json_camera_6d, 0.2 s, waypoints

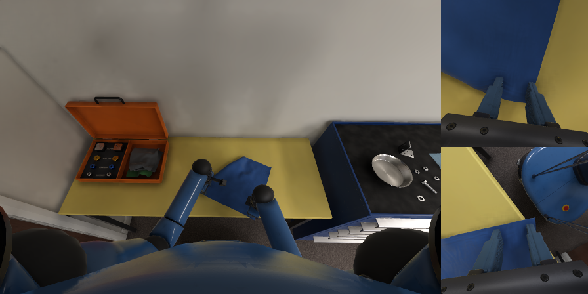R 153 294 847, 0 54 84, -45 75 -48, 39. L -72 204 904, 0 54 84, -45 75 -48, 38. Base. Head 0 57. Camera 887, 0 -54 -84
{"right": {"position": [0.153, 0.294, 0.847], "rotation": [0.893, 0.380, -0.242, -0.451, 0.751, -0.482], "gripper": 0.039}, "left": {"position": [-0.072, 0.204, 0.904], "rotation": [0.894, 0.375, -0.244, -0.447, 0.754, -0.481], "gripper": 0.038}, "base": [0.000, 0.000, 0.000], "head": [0.000, 1.001]}

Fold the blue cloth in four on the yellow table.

{"right": {"position": [0.153, 0.295, 0.850], "rotation": [0.893, 0.381, -0.241, -0.451, 0.752, -0.482], "gripper": 0.039}, "left": {"position": [-0.072, 0.206, 0.907], "rotation": [0.894, 0.375, -0.244, -0.447, 0.754, -0.480], "gripper": 0.038}, "base": [0.000, 0.000, 0.000], "head": [-0.001, 1.001]}
